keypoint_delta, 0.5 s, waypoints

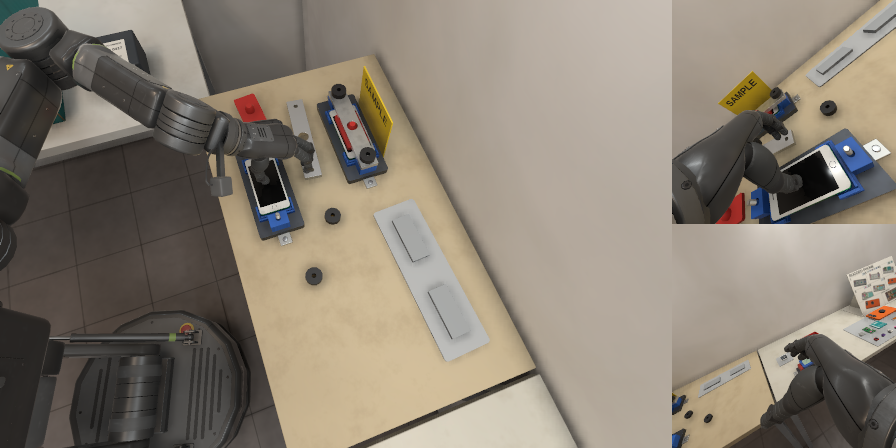R -126 361 -249, 35 60 72, 92 -7 -39, 96, tips 15 -12 123, 21 106 124, 4 106 125, -13 107 122, -28 104 102. L -79 622 353, 10 99 3, -93 10 -34, 66, tips 15 -6 125, 24 -87 125, 6 -87 125, -10 -41 66, -22 -40 59. Camera 1525, 3 93 37, 100 -3 0

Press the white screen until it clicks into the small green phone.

R499500499 L500510499503500502495501499t500500500i500500500m500500500r500500499l500500500
